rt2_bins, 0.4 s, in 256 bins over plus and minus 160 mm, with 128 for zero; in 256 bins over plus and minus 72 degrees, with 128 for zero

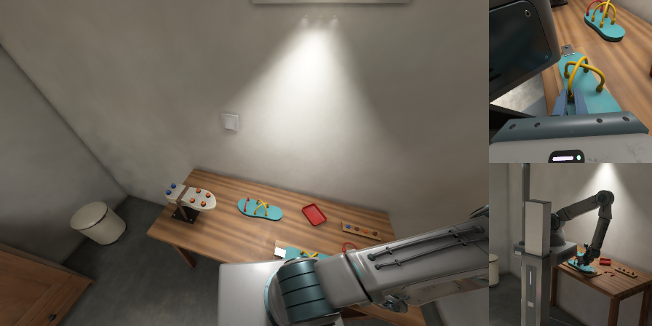R 151 -161 58, 43 64 -64, 82 -57 -1, 13. Base. Camera 5 144 827, 72 -5 -70, -7 -100 0

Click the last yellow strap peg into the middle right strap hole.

0 128 128 122 128 128 128 255 128 128 128
